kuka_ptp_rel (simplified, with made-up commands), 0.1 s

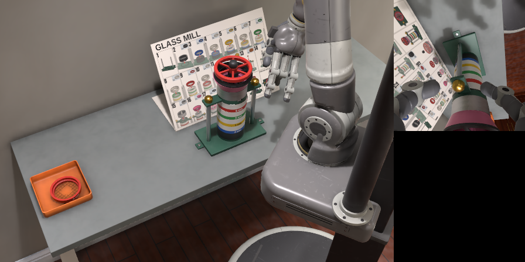R joints 8 12 -58 135 26 59 124, 307 -264 233, 30 19 -93, -55 83 -1, 61, tips 0 -41 167, 30 115 164, 0 43 172, -30 112 167. Torso joints 771. Base. Camera -72 879 1235, 33 -60 -73, -88 -47 -2

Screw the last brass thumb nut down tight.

PTP_REL {A1 1.81, A2 -1.80, A3 -1.80, A4 -0.38, A5 -3.59, A6 2.46, A7 -1.69}
GRIP(108.8)
SET_thumb({thumb_x 0.0, thumb_y -8.2, thumb_z -0.2})
SET_index({index_x 0.0, index_y 1.1, index_z -1.1})
SET_middle({middle_x 0.0, middle_y 11.1, middle_z 0.8})
SET_ring({ring_x 0.0, ring_y 0.9, ring_z -1.3})
